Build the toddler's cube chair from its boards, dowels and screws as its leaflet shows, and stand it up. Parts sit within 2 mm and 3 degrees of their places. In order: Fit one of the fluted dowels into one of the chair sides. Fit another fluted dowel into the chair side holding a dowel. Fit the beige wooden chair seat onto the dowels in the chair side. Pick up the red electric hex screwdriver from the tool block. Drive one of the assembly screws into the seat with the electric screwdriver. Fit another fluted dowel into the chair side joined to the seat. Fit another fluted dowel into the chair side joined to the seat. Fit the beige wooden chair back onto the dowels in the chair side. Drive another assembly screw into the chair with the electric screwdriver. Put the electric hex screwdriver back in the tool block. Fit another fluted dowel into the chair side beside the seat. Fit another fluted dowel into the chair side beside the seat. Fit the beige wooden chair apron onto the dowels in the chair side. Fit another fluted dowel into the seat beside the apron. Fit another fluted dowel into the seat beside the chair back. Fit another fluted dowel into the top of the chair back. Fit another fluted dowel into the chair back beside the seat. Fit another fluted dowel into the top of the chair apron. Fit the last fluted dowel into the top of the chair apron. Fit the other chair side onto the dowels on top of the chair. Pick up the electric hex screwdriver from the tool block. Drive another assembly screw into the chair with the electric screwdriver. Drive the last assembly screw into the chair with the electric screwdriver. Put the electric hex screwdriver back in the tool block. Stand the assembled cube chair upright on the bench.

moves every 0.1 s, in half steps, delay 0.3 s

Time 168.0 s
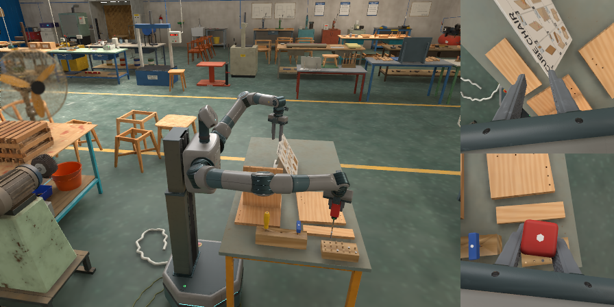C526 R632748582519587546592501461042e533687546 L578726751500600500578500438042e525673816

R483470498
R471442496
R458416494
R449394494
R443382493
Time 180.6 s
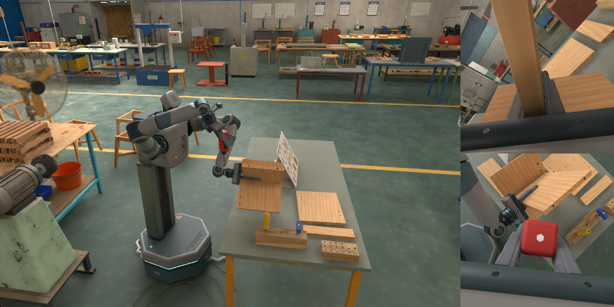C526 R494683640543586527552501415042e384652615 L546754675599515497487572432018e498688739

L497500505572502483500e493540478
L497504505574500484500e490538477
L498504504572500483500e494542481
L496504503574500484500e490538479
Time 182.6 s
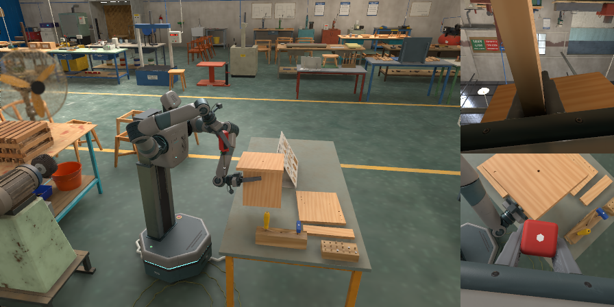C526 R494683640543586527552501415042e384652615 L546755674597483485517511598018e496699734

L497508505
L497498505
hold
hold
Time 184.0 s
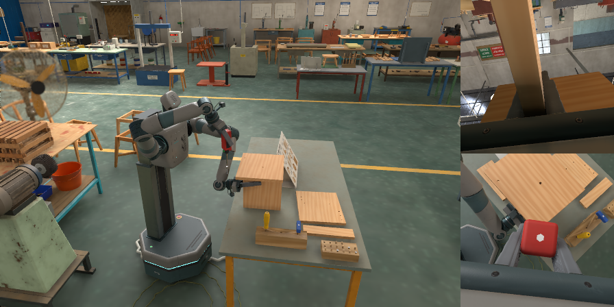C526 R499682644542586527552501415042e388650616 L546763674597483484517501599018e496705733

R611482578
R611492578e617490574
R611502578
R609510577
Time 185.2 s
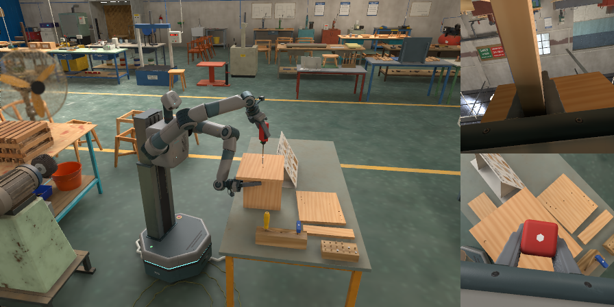C526 R551685676542587526552500415042e439648649 L546763674597483484517502599018e496705733

hold
hold
hold
hold
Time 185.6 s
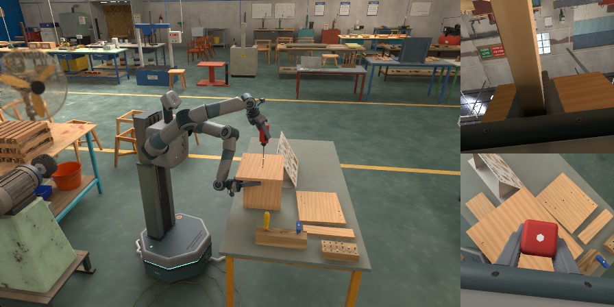C526 R551688676543587526552500414042e439649649 L546763674597483483517501599018e496705733

hold
R491494504
hold
hold
hold
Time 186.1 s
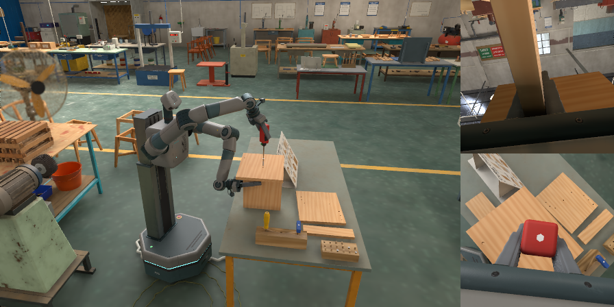C526 R551688676542587526552500414042e440649649 L546763674597483484517501599018e496705733

R495494504
hold
hold
R495500504
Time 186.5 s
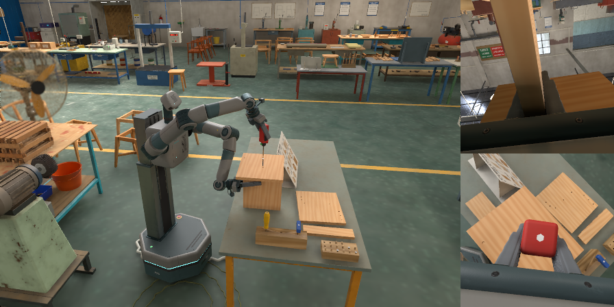C526 R551688676543587526552500414042e439648649 L546763674597483484517501599018e496705733

R495506502
R495514502
R495518502
R495518504
R495518504
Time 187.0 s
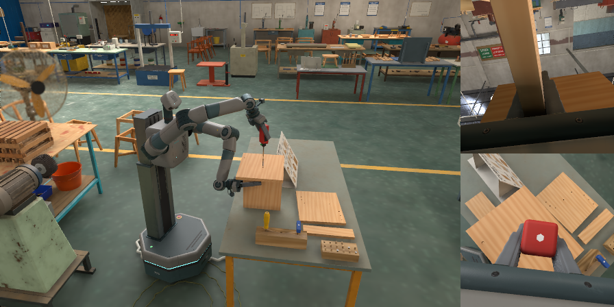C526 R551689676543587526552500414042e439649648 L546763674597483484517501599018e496705733

R495520506
R495520504
R495518504
R495514504
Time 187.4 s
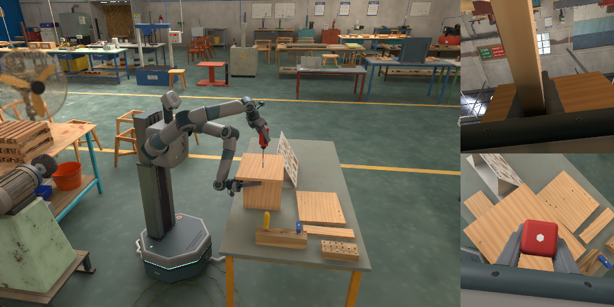C526 R551693676543587526552500414042e438650647 L546763674597483484517501599018e496705733

R495508504
R495508504
R496510503
R496512503
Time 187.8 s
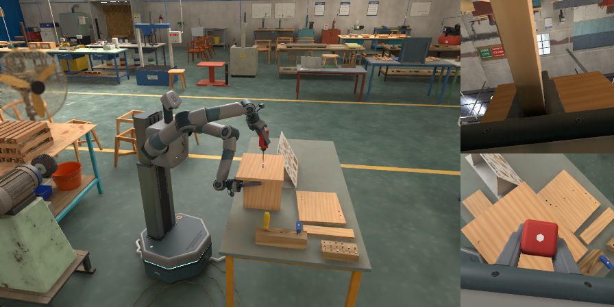C526 R551695676543587526552500414042e438650645 L546763674597483484517501599018e496705733

R496512503
R496512503
R498514504
hold
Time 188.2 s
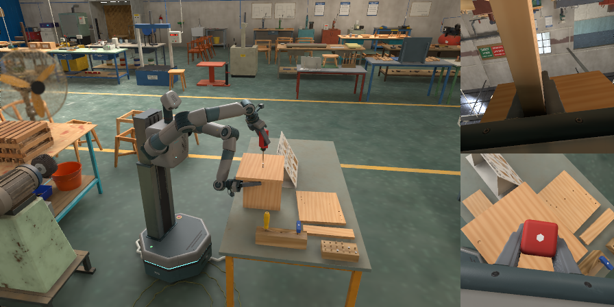C526 R551696676543586526552500415042e438651645 L546763674597482483517501598018e496705733

R496514503
R496514503
R496514503
R496516503
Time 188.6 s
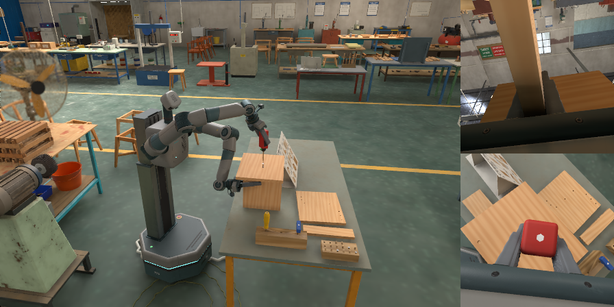C526 R551696676543586526552500415042e438651644 L546763674597482483517501598018e496706733

hold
R498516504
hold
R498516504
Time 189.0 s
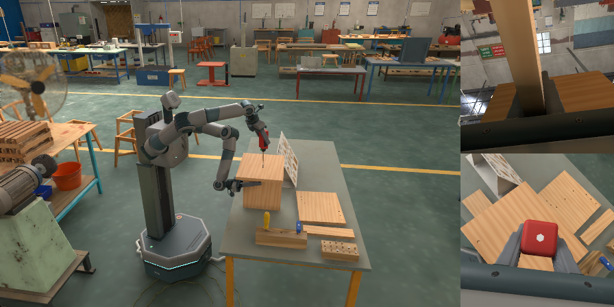C526 R551697676543586526553499415042e438651644 L546763674597482483517501598018e496706733

R496516503
R496516503
R496516503
R496516503
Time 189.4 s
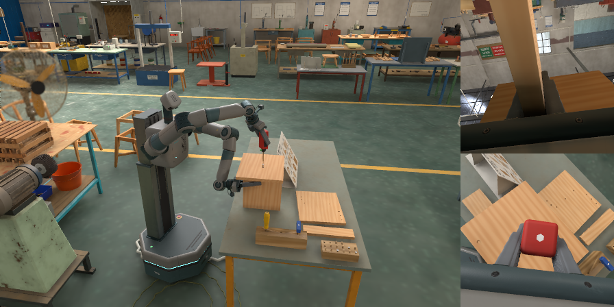C526 R551697676543586526553499415042e438651644 L546763674597482483517501598018e496706733

R498516504
R498518504
hold
R498518504
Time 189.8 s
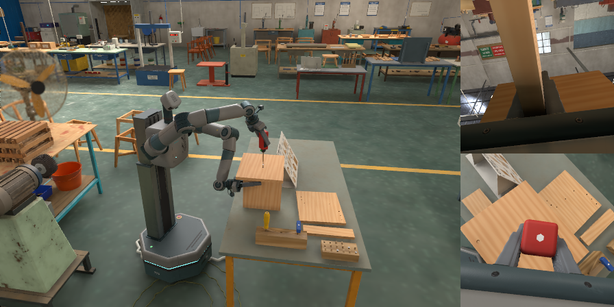C526 R551698676543586526553499415042e438651644 L546763674597482483517501598018e496706733

hold
R496518503
hold
R498518504
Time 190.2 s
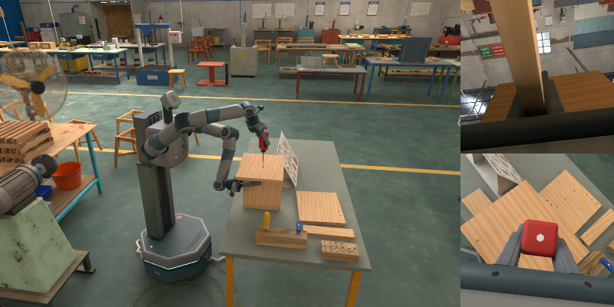C526 R551698676543586526553499415042e438652644 L546763674597482483517501598018e496706733

R498518504
R498518504
R498518504
hold
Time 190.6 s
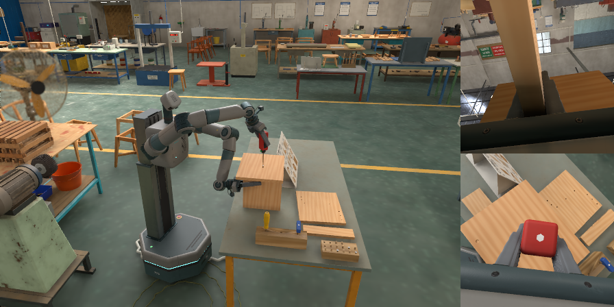C526 R551699676543586527553499415042e438652643 L546763674597482483517501598018e496706733

R499518502
R498518504
R498518504
R498518504
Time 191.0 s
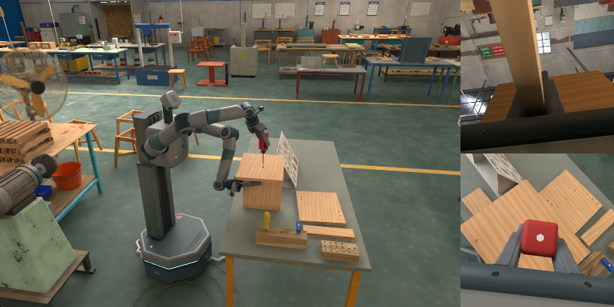C526 R551699676543586527554499416042e438652643 L546763674597482483517501598018e496706733

R498518504
R499518502
R499520502
hold
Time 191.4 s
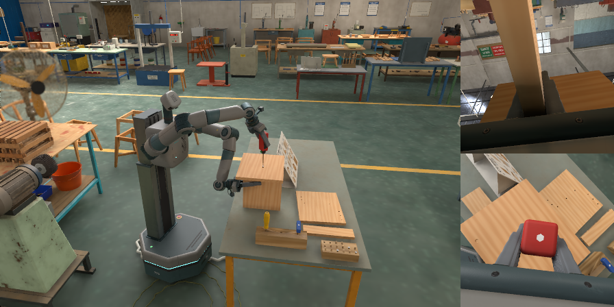C526 R551700676543586527554499416042e438652643 L546763674597482483517501598018e496706733

R498520504
hold
R498520504
R499520502
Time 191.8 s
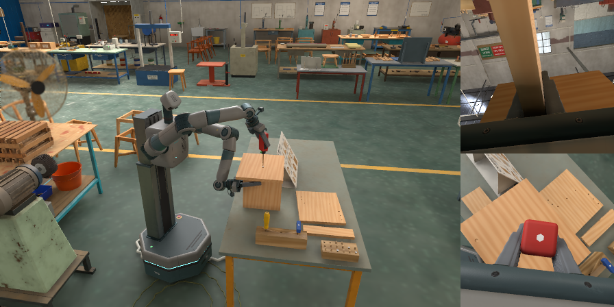C526 R551700676543586527554499416042e438652643 L546763674597482483517501598018e496706733

R499520502
R499520502
R499520502
R499520502
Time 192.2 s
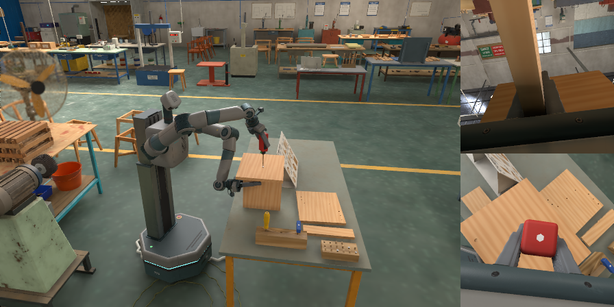C526 R551701676543586527554499416042e438653643 L546763674597482483517501598018e496706733

hold
hold
hold
hold
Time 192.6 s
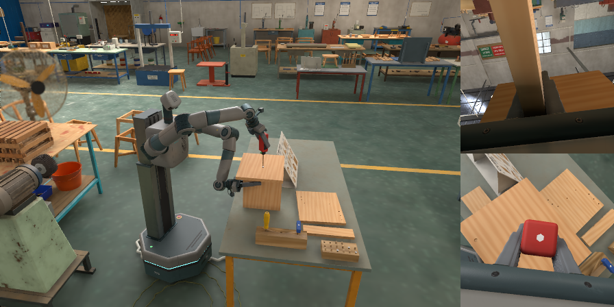C526 R551701676543586527554499416042e438653642 L546763674597482483518501598018e496706733

R498516504
hold
hold
hold
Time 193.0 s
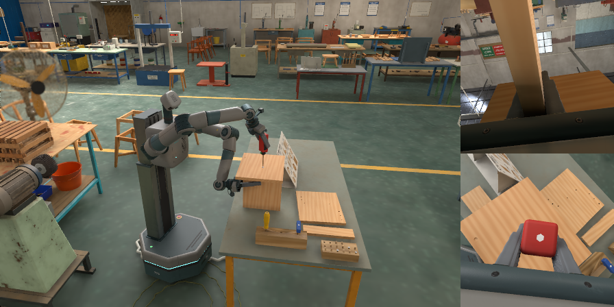C526 R551702676542586527555499416042e438653642 L546763674597482482519501598018e496705733

hold
hold
hold
hold
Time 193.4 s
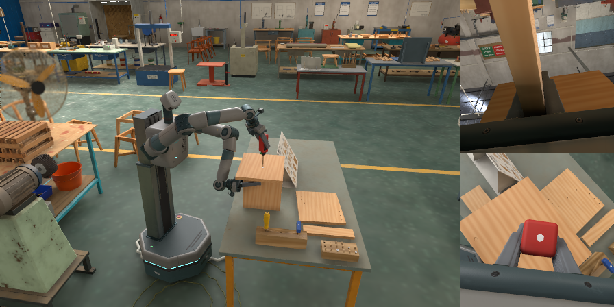C526 R551702676542586527555499416042e438653642 L546763674597482482519501598018e496705733

hold
hold
hold
R498496504
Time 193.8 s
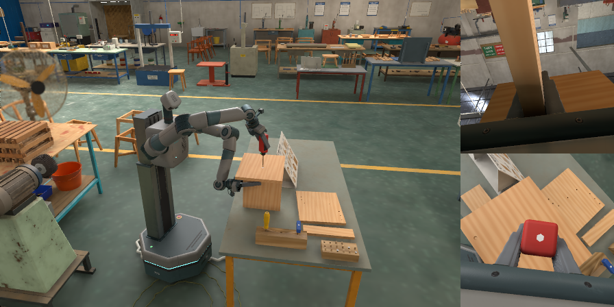C526 R551703676542587527556499417042e438653642 L546763673596482480520501598018e496705733

R498482504502510501500
R498460504
R493438501
R464424486
R434420466
R400434446
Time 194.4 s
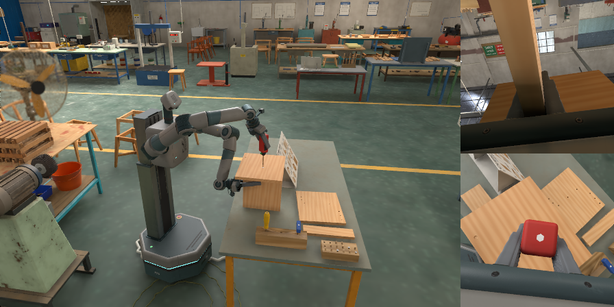C526 R551702676541587527555499417042e439653643 L546762673596481480521502598018e496705733

R388466438
R385478431
R384480433e403496436
R383480435e402500440
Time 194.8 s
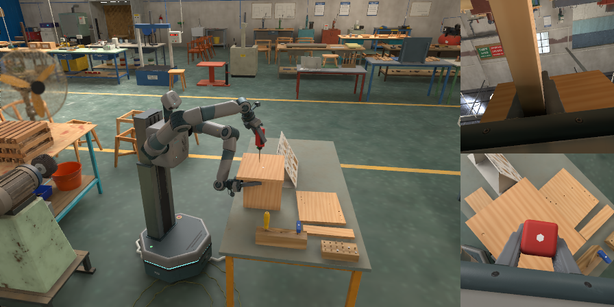C526 R543691671544586526552499414042e430648640 L546762674597482484516501599018e496706733

R384480437e402506445
R383480435e404514446
R384480433e405520449 L499488502
R389480436e411522454 L499478502
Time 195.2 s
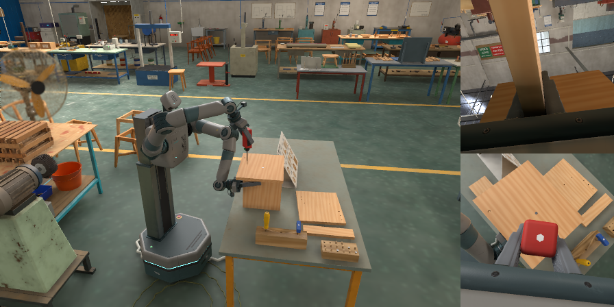C526 R524687659544586526551500414042e411646628 L546762674597482484517501599018e496706733

R399482443e423524462 L499464502498502499500
R422486459e444520473 L500446504484504501500
R444488473e464516482 L501438507468502501500
R470492489e487510491 L500452509449500503500
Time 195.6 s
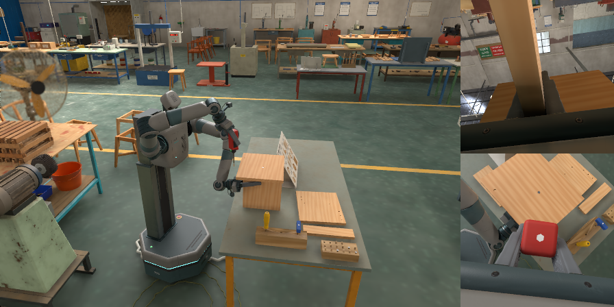C526 R504684647544586526552500414042e393648619 L546762674597482484517501599018e496705733

R486494497e498506495 L500472509438500506500
Re505504498 L501488507433500508500
L502490505433500508500
L499490506433500508500e512530508
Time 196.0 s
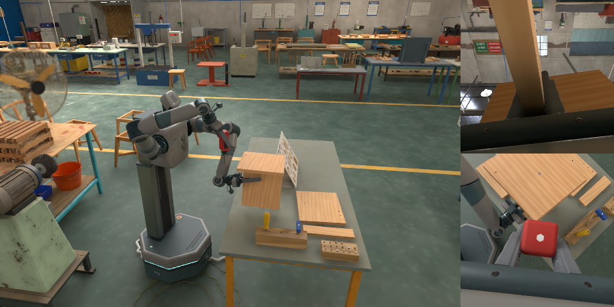C526 R494683641543586526552500414042e384651615 L546755674598484486517519597018e499701736

L497490505434500506500e504518502
L496490507434500506500e496500495
L497490505435498507500e496500495
L497490505435500507500e495498493
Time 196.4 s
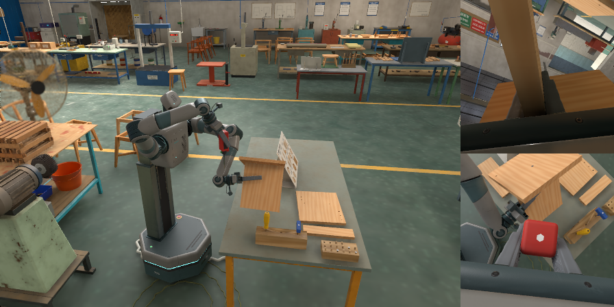C526 R494683641543587526552500414042e384651615 L547755675599488493513560579018e503707740

L497490505435500507500e495496493
L499484506434500506500e496486495
L497478505435500507500e492472494
L498470504439498504500e491466495
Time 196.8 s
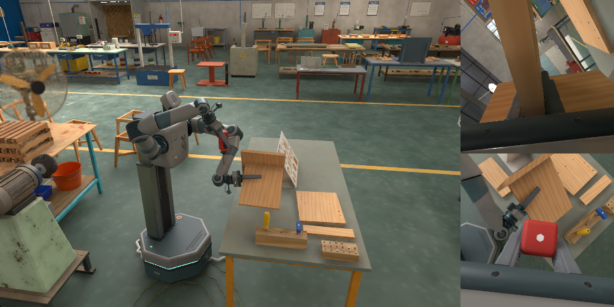C526 R494683641543587526552500414042e384651615 L546756675600495498505589545018e503708740

L496466503439500504500e494464499
R495496504 L496466503436498505500e498472504
L498468504434500506500e501470507
L498476504434498506500e497468505
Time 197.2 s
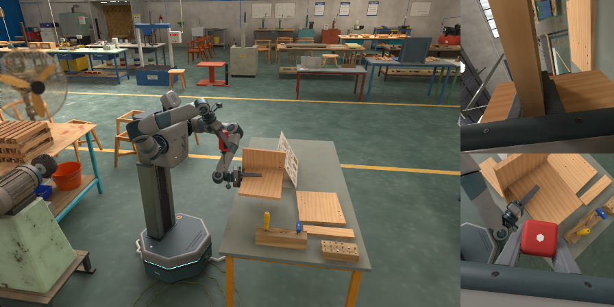C526 R494683641543587526552500415042e384651615 L547754675600503500497600503018e503703741

L498484504435500504500e501478507
L496496503434498506500e502488505
L496510500434500506500e507504508
L496526500433500508500e505512503
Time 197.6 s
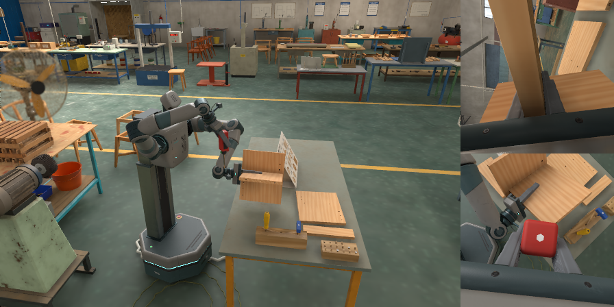C526 R494683641543587526552500415042e384651615 L546751675599510498490592461018e504698743

L497540501433500508500e511532506
L496554503433498508500e514548507
L496564503433498508500e512554504
L496564500431498507500e510556503
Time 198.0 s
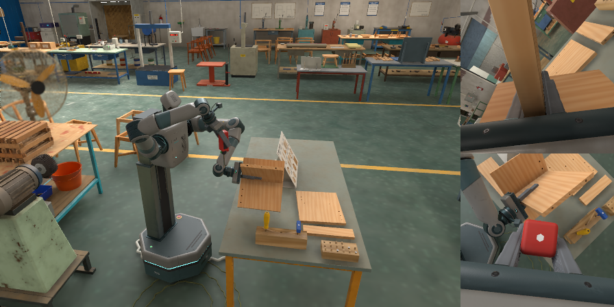C526 R494683641543587526552500415042e384651615 L546754674599515493485566426018e506697746

L496558500433498508500e509552505
L496560500447498506500e499546493
Re509502500 L495564502464500504500e497550489
L496566503482500500500e494548486
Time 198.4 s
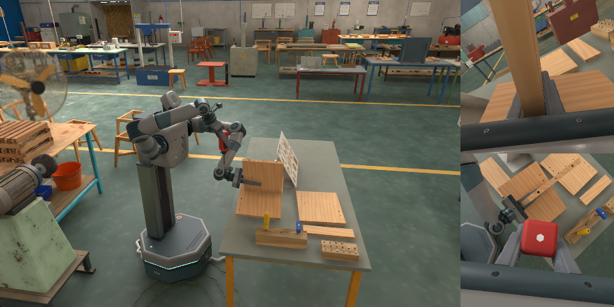C526 R494683641543587526552500415042e384651615 L546766674597518487482528406018e509706748

L496558503e491556486
L497542505e492542489
L494526503e493530492
L494508503e496514495
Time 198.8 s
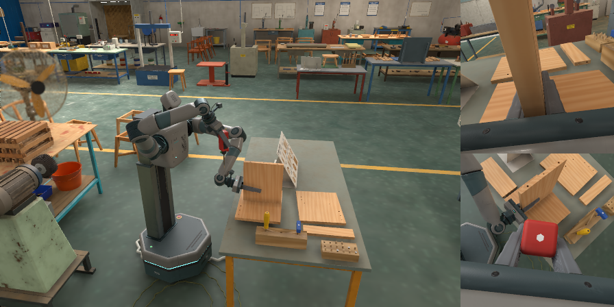C526 R494683641543587526552500414042e384651615 L546779673597520483482502402018e509714747

Le496506498
L496494503
hold
hold
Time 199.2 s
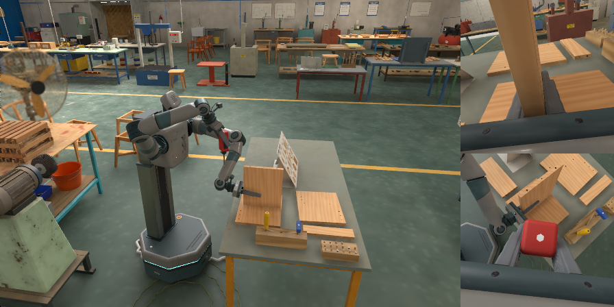C526 R494683641543587526552500415042e384651615 L546786674597519483483500402018e508720746

hold
hold
hold
R498494504
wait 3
L499500502500500500518
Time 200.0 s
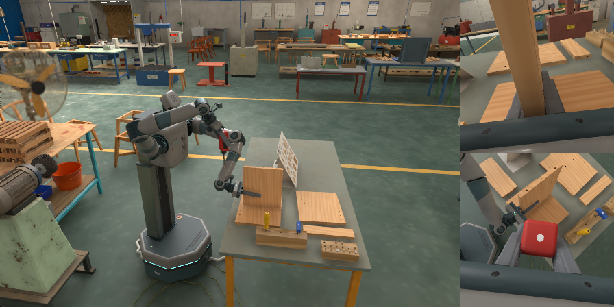C526 R494683641543587526552500415042e384651615 L546786674597518483483500402018e508720746

hold
R497496505
hold
L495502504
L486500506
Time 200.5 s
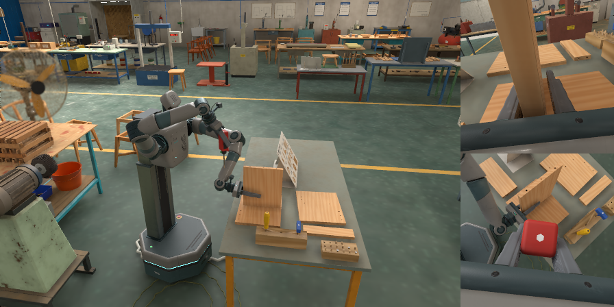C526 R493683641543587526552500415042e384651615 L546786673597518483483500401036e508720746

L471496508
L444492512
L419488517
L395486520e480500474
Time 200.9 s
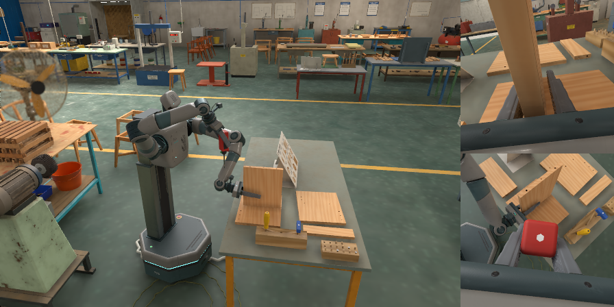C526 R494683641543587526552500415042e384651615 L546786674597518483483500402036e508721746

L384484523e473500466
L382484522498500499500e461490453
L391486523e448466439
Re504498500 L415488517e444454439
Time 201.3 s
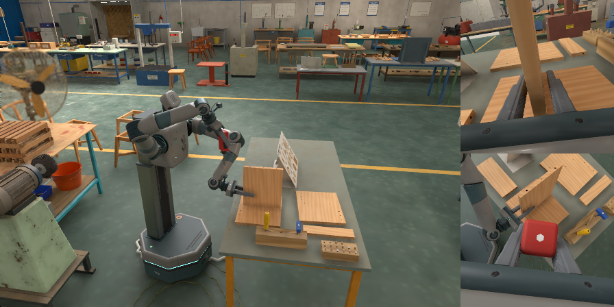C526 R494683641543587526552500415042e384651615 L534785676597519483482500402036e506721744

L442492513e452460450
L469494508e470474471
hold
hold
